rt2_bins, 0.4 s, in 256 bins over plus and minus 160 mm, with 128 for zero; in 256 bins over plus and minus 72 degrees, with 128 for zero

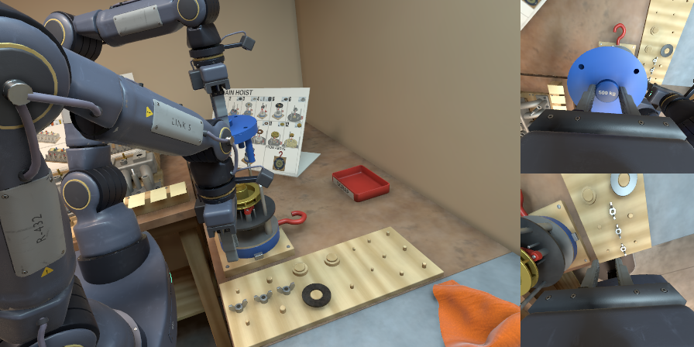R 326 -62 127, 0 0 -100, -23 -97 0, 30. L 382 125 322, 0 0 -100, 0 -100 0, 43. Base. Camera 300 -563 525, 19 87 -45, 95 -28 -16

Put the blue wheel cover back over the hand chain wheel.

0 117 98 78 128 128 151 186 129 101 113 128 128 128 177 128 128 128
